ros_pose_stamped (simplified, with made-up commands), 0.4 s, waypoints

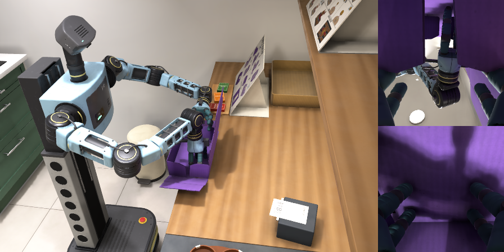R 522 -53 880, 8 0 -100, 2 100 0, 67, tips 19 -41 132, 19 42 132, -19 42 131, -19 -42 131. L 493 102 960, -2 -100 -10, 100 -2 2, 85, tips 18 52 132, 19 -49 132, -19 -53 132, -19 53 132. Base. Camera 736 -1126 1838, -18 80 -58, 98 18 -6
right_pose: {position: {x: 0.5225, y: -0.0525, z: 0.8798}, orientation: {x: 0.009, y: 0.999, z: 0.001, w: 0.041}}
right_gripper: {position: 0.0673}
right_thumb: {thumb_x: 0.0192, thumb_y: -0.0410, thumb_z: 0.1316}
right_index: {index_x: 0.0186, index_y: 0.0425, index_z: 0.1322}
right_middle: {middle_x: -0.0186, middle_y: 0.0419, middle_z: 0.1308}
right_ring: {ring_x: -0.0186, ring_y: -0.0419, ring_z: 0.1310}
left_pose: {position: {x: 0.4926, y: 0.1024, z: 0.9603}, orientation: {x: 0.532, y: 0.515, z: -0.475, w: 0.475}}
left_gripper: {position: 0.0848}
left_thumb: {thumb_x: 0.0177, thumb_y: 0.0516, thumb_z: 0.1318}
left_index: {index_x: 0.0186, index_y: -0.0495, index_z: 0.1321}
left_middle: {middle_x: -0.0186, middle_y: -0.0530, middle_z: 0.1315}
left_ring: {ring_x: -0.0186, ring_y: 0.0526, ring_z: 0.1315}
base: {forward: 0.0000, left: 0.0000, turn_left: 0.000}

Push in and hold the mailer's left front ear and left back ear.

right_pose: {position: {x: 0.5135, y: -0.0603, z: 0.9613}, orientation: {x: 0.009, y: 0.999, z: 0.001, w: 0.045}}
right_gripper: {position: 0.0677}
right_thumb: {thumb_x: 0.0189, thumb_y: -0.0419, thumb_z: 0.1308}
right_index: {index_x: 0.0186, index_y: 0.0418, index_z: 0.1313}
right_middle: {middle_x: -0.0186, middle_y: 0.0429, middle_z: 0.1306}
right_ring: {ring_x: -0.0186, ring_y: -0.0420, ring_z: 0.1310}
left_pose: {position: {x: 0.4928, y: 0.1018, z: 0.9529}, orientation: {x: 0.530, y: 0.513, z: -0.478, w: 0.477}}
left_gripper: {position: 0.0900}
left_thumb: {thumb_x: 0.0185, thumb_y: 0.0524, thumb_z: 0.1314}
left_index: {index_x: 0.0186, index_y: -0.0531, index_z: 0.1317}
left_middle: {middle_x: -0.0186, middle_y: -0.0527, middle_z: 0.1314}
left_ring: {ring_x: -0.0186, ring_y: 0.0522, ring_z: 0.1318}
